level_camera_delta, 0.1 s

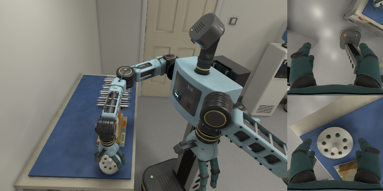R -108 736 491, 1 100 1, -93 1 38, 112, tips 19 -64 131, 19 64 131, -19 65 131, -19 -64 131. L 185 473 309, 0 100 0, -39 0 92, 112, tips 19 66 131, 19 -66 131, -19 -66 131, -19 66 131. Base. Camera 795, 4 58 81, 100 -7 0

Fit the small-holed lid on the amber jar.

R499515500500500500500t500499500i500500500m500500500r500500500 L500500500 B500500500
